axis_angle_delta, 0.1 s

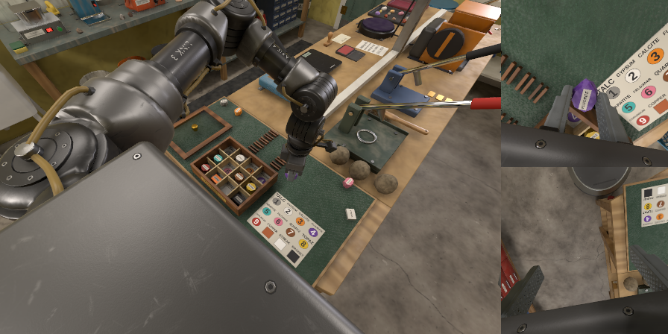R 326 -210 415, 0 0 -100, 0 100 0, 110. L 471 202 111, 1 0 -100, -89 -46 -1, 31. Base. Head 42 55. Camera 104 47 686, 42 38 -82, 67 -74 0

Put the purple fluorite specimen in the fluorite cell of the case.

right position: 0.0 0.0 0.0; rotation: -0.98 -0.17 -0.11 0.1
left position: -2.4 5.5 -0.4; rotation: 0.00 0.00 -1.00 19.5; gripper: 2.7
base: 0.0 0.0 0.0
